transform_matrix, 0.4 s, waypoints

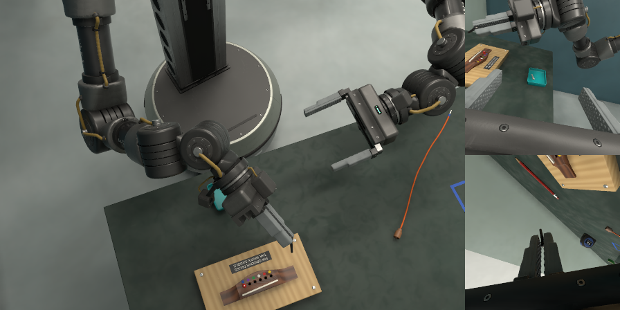R 685 -219 141, 92 20 -35, -40 57 -72, 6. L 568 -51 134, -17 -96 -21, -98 18 0, 110. Camera 745 -363 868, -30 19 -94, 52 86 0
right matrix: -0.051 -0.398 0.916 0.685 -0.796 0.570 0.203 -0.219 -0.603 -0.719 -0.346 0.141; gripper: 0.006
left matrix: -0.038 -0.985 -0.171 0.568 -0.208 0.175 -0.962 -0.051 0.977 -0.001 -0.212 0.134; gripper: 0.110

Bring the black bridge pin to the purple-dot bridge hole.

right matrix: -0.589 0.017 0.808 0.702 -0.228 0.956 -0.186 -0.252 -0.776 -0.294 -0.559 0.124; gripper: 0.000
left matrix: -0.037 -0.985 -0.171 0.568 -0.208 0.175 -0.962 -0.051 0.977 0.000 -0.211 0.134
